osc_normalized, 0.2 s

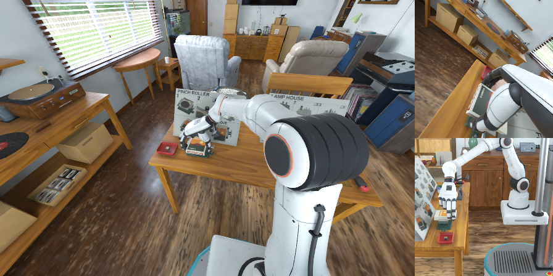R 531 344 86, 2 -1 -100, 0 100 -1, 103, tips 21 4 176, 34 128 178, 9 128 178, -15 61 80, -31 59 72. Camera 22 175 658, 71 15 -69, 21 -98 0

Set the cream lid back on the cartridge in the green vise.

[0.000, 0.000, 0.000, 0.000, 0.000, 0.000, -0.63, 0.000, -0.007, 0.000, 0.000, 0.011, 0.000, 0.000, 0.013, 0.000, 0.004, -0.021, 0.031, -0.002, -0.008, 0.031]
